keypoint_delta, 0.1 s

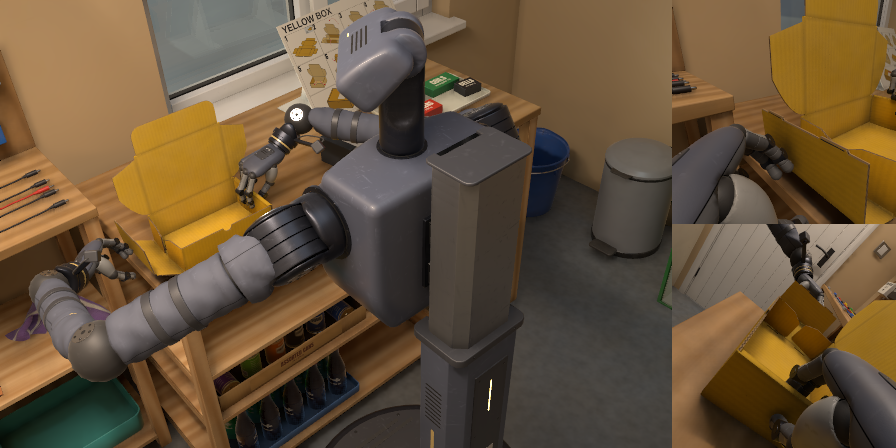R -259 1024 1411, -26 95 -18, -72 -32 -62, 4, tips 17 41 120, 22 60 124, 6 60 123, -11 44 57, -22 42 51. L -516 1017 1198, 54 72 44, 31 31 -90, 43, tips 15 -18 124, 23 -76 125, 6 -76 125, -10 -40 66, -21 -39 60. Base. Camera 1064, -4 62 79, 100 6 0

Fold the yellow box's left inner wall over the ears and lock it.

R497517501503499492509502498t502518492i499489495m500491496r500499499l501500501 L503494508491510493507495501t500501500i501498500m500500500r500500500l500500500 B500500500
